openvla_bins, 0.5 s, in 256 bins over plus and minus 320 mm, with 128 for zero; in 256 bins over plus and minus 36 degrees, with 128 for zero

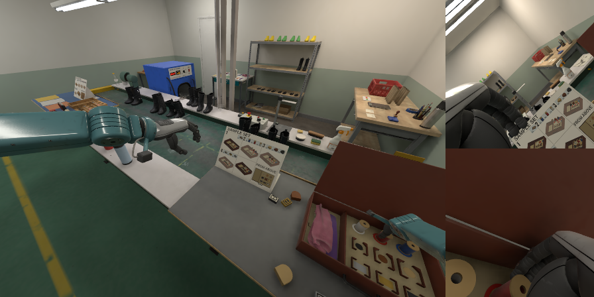R 703 371 644, 4 79 61, 91 -29 31, 25, tips 16 28 124, 21 67 125, 4 69 125. L -108 -12 491, 28 53 80, -62 74 -27, 41, tips 15 -19 124, 21 -75 125, 4 -75 125. Base. Head 0 37. Camera 761, 0 -80 -60

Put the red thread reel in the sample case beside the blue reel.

128 128 128 128 128 128 83 128 124 129 128 131 128 128 130 128 128 128 128 128 128 128 110 128 128 128 128 128 128 128 128 128 128 128 128 128 128
